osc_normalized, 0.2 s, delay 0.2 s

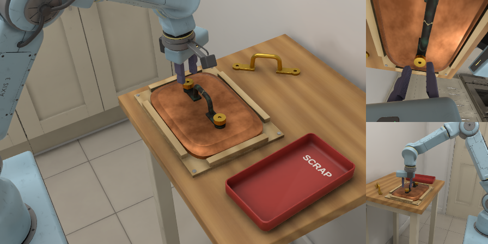R 539 41 74, 0 1 -100, -90 -43 0, 33. Camera 198 -744 709, 29 69 -67, 89 -45 -8

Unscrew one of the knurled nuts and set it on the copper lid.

[0.006, 0.039, -0.001, -0.002, 0.002, -0.620, 0.09]
